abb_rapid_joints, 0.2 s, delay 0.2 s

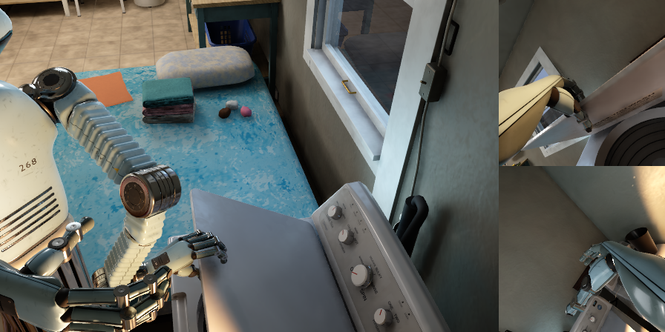R joints 47 38 8 113 -116 70 -91, 551 -98 1631, 2 99 -10, 100 -3 -6, 108, tips 16 23 126, 25 155 127, 7 155 127, -11 156 122, -28 156 103. L joints 79 7 -142 97 -114 115 10, 387 242 1135, 32 54 -78, -40 -67 -62, 53, tips 16 -54 128, 25 -124 128, 6 -124 127, -11 -124 122, -27 -127 106. Torso joints 718. Camera 889 -313 2068, -44 64 -64, 82 57 0
T_ROB_R: MoveAbsJ [46.9,37.5,7.6,113.4,-115.6,70.4,-90.6], vmax, fine, tool0;
T_ROB_R: g_MoveTo 108.0;
T_ROB_R: Set_thumb [16.1,22.8,126.3];
T_ROB_R: Set_index [24.9,155.3,127.3];
T_ROB_R: Set_middle [6.5,155.1,127.3];
T_ROB_R: Set_ring [-11.4,155.8,122.5];
T_ROB_R: Set_little [-28.0,155.9,103.0];
T_ROB_L: MoveAbsJ [78.7,7.4,-142.3,97.4,-113.6,115.5,10.1], vmax, fine, tool0;
T_ROB_L: g_MoveTo 53.3;
T_ROB_L: Set_thumb [16.0,-53.7,127.8];
T_ROB_L: Set_index [24.7,-123.5,127.5];
T_ROB_L: Set_middle [6.4,-123.5,127.0];
T_ROB_L: Set_ring [-11.2,-124.2,122.4];
T_ROB_L: Set_little [-27.2,-127.0,106.1];
Set_torso [718.5];

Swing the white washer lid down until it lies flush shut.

T_ROB_R: MoveAbsJ [46.8,37.5,7.6,113.4,-115.7,70.3,-90.6], vmax, fine, tool0;
T_ROB_L: MoveAbsJ [62.2,-2.9,-145.6,72.4,-115.7,114.7,4.5], vmax, fine, tool0;
T_ROB_L: g_MoveTo 49.4;
T_ROB_L: Set_thumb [16.8,-57.7,127.8];
T_ROB_L: Set_index [25.0,-123.9,127.6];
T_ROB_L: Set_middle [6.4,-123.7,127.0];
T_ROB_L: Set_ring [-11.3,-124.4,122.4];
T_ROB_L: Set_little [-27.2,-127.2,106.1];
